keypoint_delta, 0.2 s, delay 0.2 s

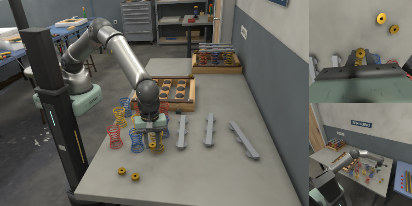R -43 551 679, 0 100 0, -99 0 -11, 29. Base. Camera 628, -3 48 88, 100 6 0

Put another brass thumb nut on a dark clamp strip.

R497451560468500506531500494 B500500500
